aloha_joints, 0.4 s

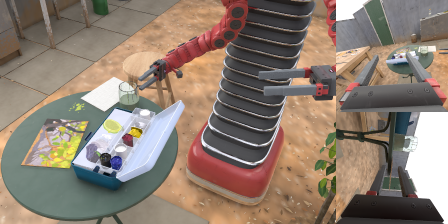R joints 70 -7 6 19 118 -23 -35, 401 -348 1, 99 -13 0, 0 1 100, 35. L joints 76 15 -32 11 46 -35 92, 665 164 345, 38 -91 -13, -91 -35 -23, 80. Torso joints 652. Camera 1256 246 741, -66 -37 -65, -49 87 0
[1.334, 0.269, -0.554, 0.198, 0.798, -0.606, 1.612, 1.00, 1.222, -0.116, 0.110, 0.335, 2.055, -0.406, -0.618, 0.44, 0.652]

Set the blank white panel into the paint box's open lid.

[1.334, 0.269, -0.554, 0.198, 0.799, -0.606, 1.612, 1.00, 1.162, -0.101, 0.066, 0.331, 1.998, -0.382, -0.614, 0.39, 0.652]
